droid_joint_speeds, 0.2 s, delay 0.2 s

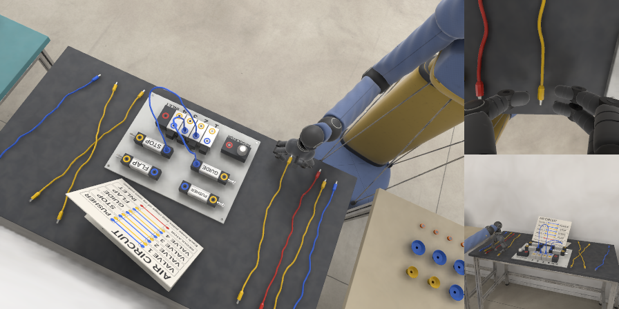R joints -7 4 13 118 14 -112 57, 516 -400 36, -1 0 -100, 13 -99 0, 39, tips 0 -32 159, 15 30 161, -15 30 160. Torso joints 921. Base. Camera 1057 -478 1251, -32 -10 -94, -56 82 10

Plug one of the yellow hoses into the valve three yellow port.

[0.00, -0.03, 0.01, -0.09, 0.00, 0.09, -0.06, 0.83, 0.000, 0.005, 0.000, 0.000, -0.009, 0.000, 0.000, -0.005, 0.000, 0.000, 0.000, 0.000, 0.00]
